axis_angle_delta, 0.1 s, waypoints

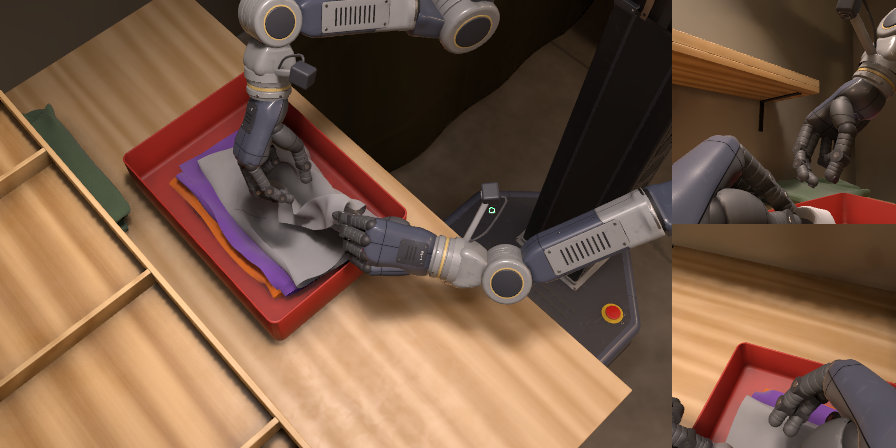R 458 -204 167, -18 48 -86, 97 -4 -23, 22, tips 15 28 124, 24 65 125, 6 66 125, -10 40 66, -21 39 59. L 432 -127 139, 15 -89 -43, -71 21 -67, 0, tips 15 -43 125, 16 -54 126, 6 -45 63, -10 -43 56, -22 -42 51. Base. Camera 759 272 1079, -29 -37 -88, -74 67 -4

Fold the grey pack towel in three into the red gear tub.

right position: 0.5 -2.8 0.4; rotation: -0.95 -0.31 -0.01 5.6; gripper: 2.2; thumb: 0.0 0.0 0.0; index: -0.1 0.1 0.0; middle: 0.0 0.1 0.0; ring: 0.0 0.0 0.0; little: 0.0 0.0 0.0
left gripper: 0.0; thumb: 0.7 -4.6 -2.8; index: 1.1 4.6 -3.2; middle: 0.0 0.0 0.0; ring: 0.0 0.0 0.0; little: 0.1 0.1 0.1
